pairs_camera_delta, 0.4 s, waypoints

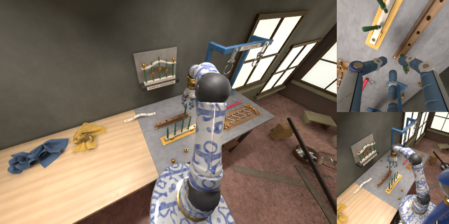R 144 -46 790, 1 70 72, -44 -64 63, 28, tips 0 -22 147, 19 11 147, -19 11 147. Base. Camera 728, 0 -69 -72

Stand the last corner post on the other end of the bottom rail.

position x=-4 y=-14 z=+74 rotation rx=+0.5 ry=+0.0 rz=+0.0 grip=+1 thumb thumb_x=+0 thumb_y=+0 thumb_z=+0 index index_x=+1 index_y=+0 index_z=+0 middle middle_x=+0 middle_y=+0 middle_z=+0
